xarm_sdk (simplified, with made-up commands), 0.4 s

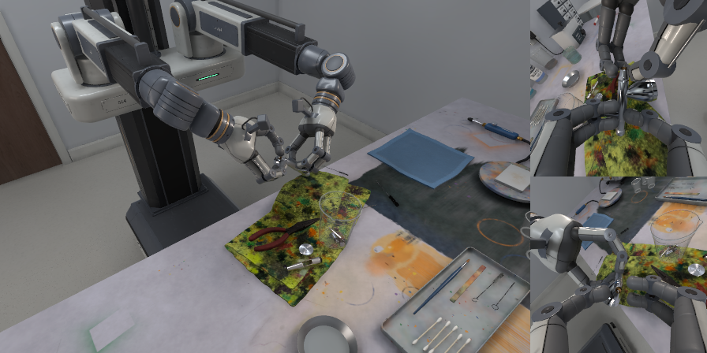R 700 5 128, 25 72 -65, 72 -59 -37, 19, tips 0 -19 129, 12 18 131, -12 17 130. L 718 34 101, 32 -73 -60, -91 -6 -42, 5, tips 0 14 130, 12 -7 131, -12 -7 131. Camera 1149 -351 543, -65 44 -62, 59 81 -3
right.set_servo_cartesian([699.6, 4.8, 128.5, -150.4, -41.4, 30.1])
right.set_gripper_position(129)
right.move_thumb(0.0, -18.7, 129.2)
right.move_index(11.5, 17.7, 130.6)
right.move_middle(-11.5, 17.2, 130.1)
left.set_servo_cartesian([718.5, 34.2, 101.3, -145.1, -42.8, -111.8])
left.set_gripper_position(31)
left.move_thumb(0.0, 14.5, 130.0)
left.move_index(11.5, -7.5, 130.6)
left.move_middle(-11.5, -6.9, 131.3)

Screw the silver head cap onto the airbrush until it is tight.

right.set_servo_cartesian([704.7, 2.6, 128.7, -202.3, -44.5, 102.5])
right.move_thumb(0.0, -19.1, 129.2)
right.move_index(11.5, 17.2, 130.4)
right.move_middle(-11.5, 17.5, 130.3)
left.set_servo_cartesian([718.2, 34.4, 101.6, -145.1, -42.9, -111.8])
left.set_gripper_position(0)
left.move_thumb(0.0, -3.4, 118.8)
left.move_index(11.5, 10.0, 116.7)
left.move_middle(-11.5, 10.9, 117.7)
